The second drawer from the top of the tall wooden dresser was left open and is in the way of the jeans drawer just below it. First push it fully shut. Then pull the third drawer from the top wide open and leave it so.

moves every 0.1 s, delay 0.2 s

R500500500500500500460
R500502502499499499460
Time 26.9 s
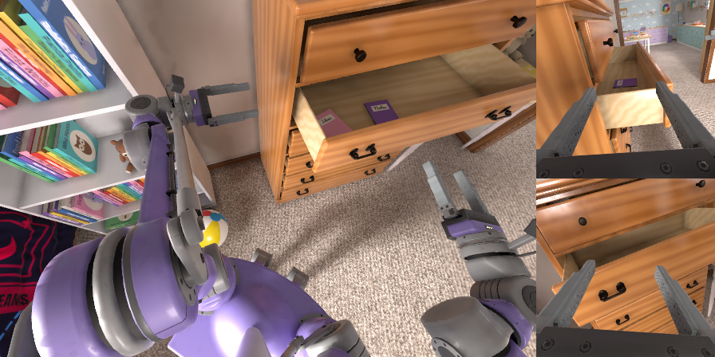C563 R596596305504512599594532492080e503558202 L492594353595507529529504404080e473550250

R500504504499497496460
R501508508498495493460
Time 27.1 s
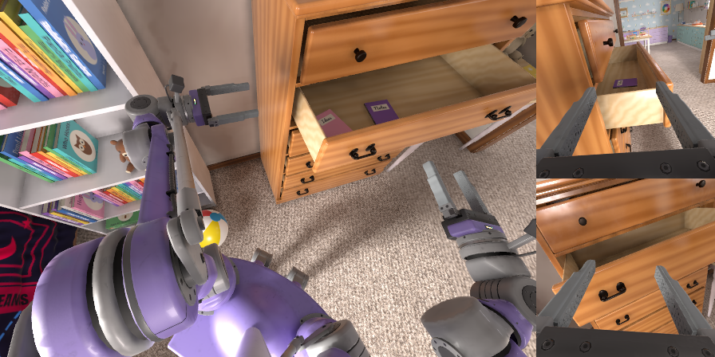C563 R596596305504512599594532492076e503558202 L492594353595507529529504404080e473550250

R502512512496493490460
R502515515495491488460
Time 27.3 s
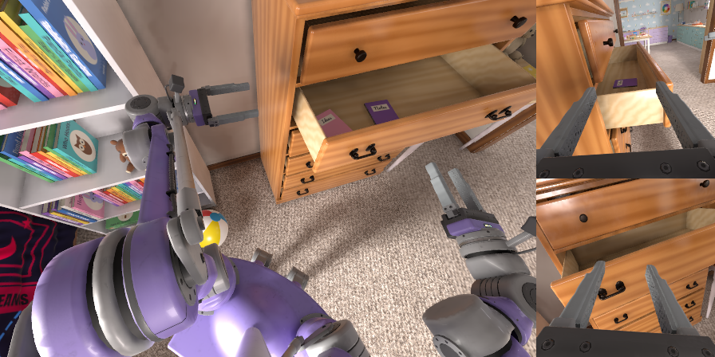C563 R596598306502513599596528495047e505557203 L492594353595507529529504404080e473550250

R502516516494490487500
R502516516494490486500
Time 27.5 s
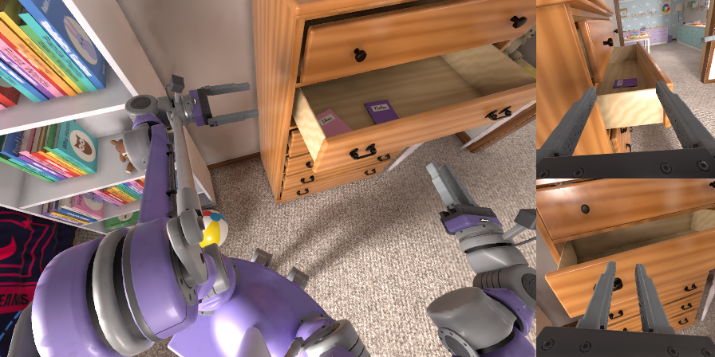C563 R596600309497516599598520500018e510555204 L492594353595507529529504404080e473550250

R503517516494490486500
R503517516494490486500
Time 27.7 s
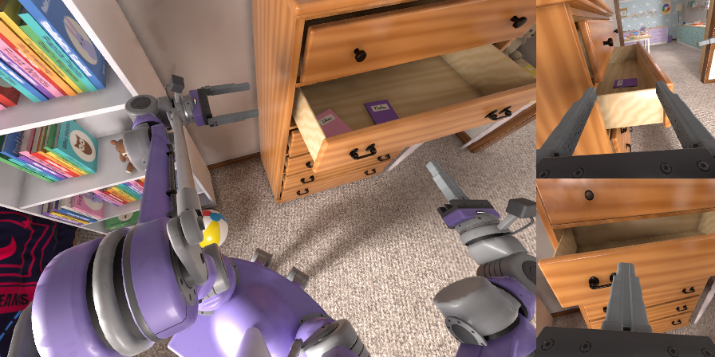C563 R596604313492521597599510506000e516552207 L492594353595507529529504404080e473550250

R503517516494490486500
R502517516494490486500
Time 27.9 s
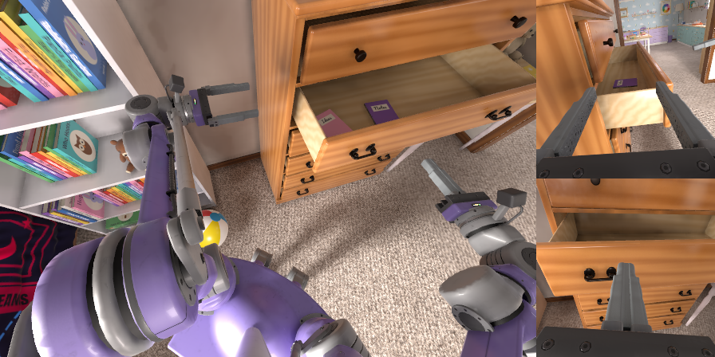C563 R597608316487526596599500514000e522551209 L492594353595507529529504404080e473550250

R503517516494490486500
R503517515494490486500
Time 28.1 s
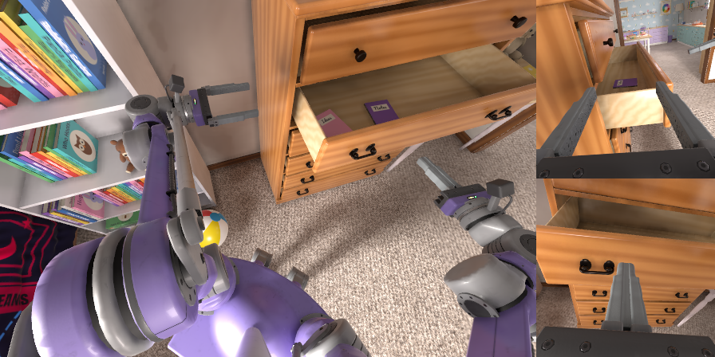C563 R598611320483532593597490521000e527550212 L492594353595507529529504404080e473550250

R503517515494490486500
R503517516494490486500
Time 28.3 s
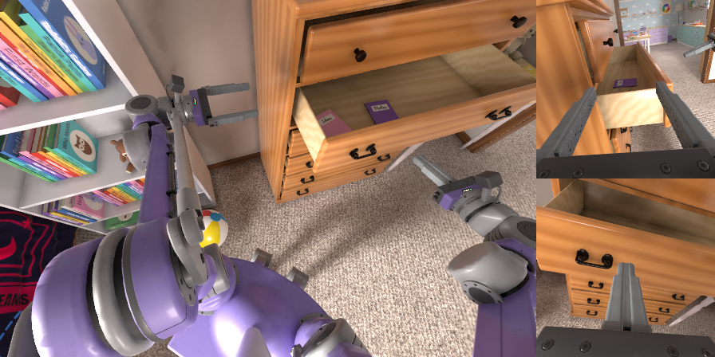C563 R598615323480538590594481529000e532549214 L492594353595507529529504404080e473550250

R504517516494490486500
R504517515494490486500
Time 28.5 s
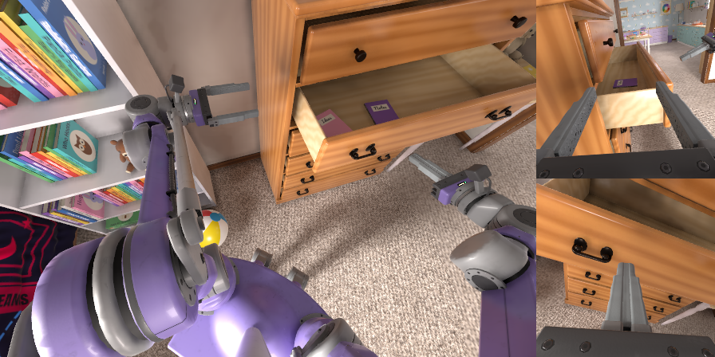C563 R599619327477544587589473537000e536549217 L492594353595507529529504404080e473550250

R504517515495490486500
R504516515495490486500
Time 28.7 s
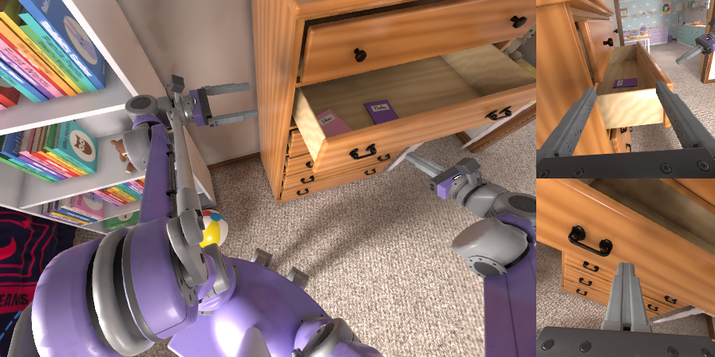C563 R600623330475550583582466545000e540549219 L492594353595507529529504404080e473550250

R504517515494489486500
R504517515494490486500
